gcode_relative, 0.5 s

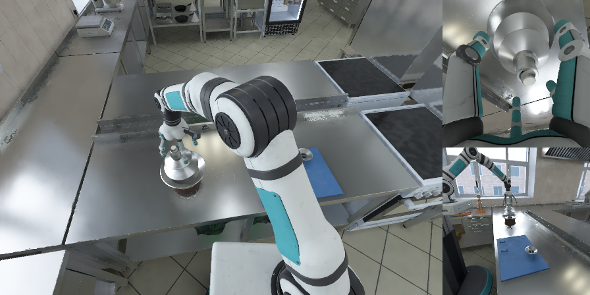R 554 389 1144, 9 8 -99, -21 98 6, 125, tips 0 -75 151, 86 -28 146, 40 55 152, -40 56 152, -86 -28 146. Base. Camera 18 191 1794, 63 2 -78, 3 -100 0

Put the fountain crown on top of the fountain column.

G91 G1 X0.1 Y0.2 Z-0.1 A0.0 B0.0 C0.0 S158.1
M100 (thumb) 0.0 -2.8 -1.7
M100 (ring) -4.2 5.5 -3.0
